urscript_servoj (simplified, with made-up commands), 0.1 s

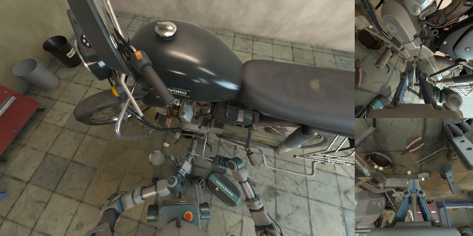R joints 13 31 -5 114 53 -73 -61, 406 -227 319, 16 48 -86, -95 30 0, 0. L joints 42 20 -72 117 144 50 123, 451 -98 445, 76 -54 -37, 5 -51 86, 7. Torso joints 12. Base. Camera 389 -4 1231, 36 -1 -93, -4 -100 0
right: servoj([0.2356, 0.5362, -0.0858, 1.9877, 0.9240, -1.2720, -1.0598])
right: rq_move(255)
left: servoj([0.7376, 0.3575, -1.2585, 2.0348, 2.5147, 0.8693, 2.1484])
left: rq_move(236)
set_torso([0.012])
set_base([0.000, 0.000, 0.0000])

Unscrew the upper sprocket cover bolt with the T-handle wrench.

right: servoj([0.2221, 0.5425, -0.0529, 2.0173, 0.9397, -1.3005, -1.0585])
left: servoj([0.7167, 0.3610, -1.2383, 2.0171, 2.5001, 0.8363, 2.1945])
left: rq_move(255)
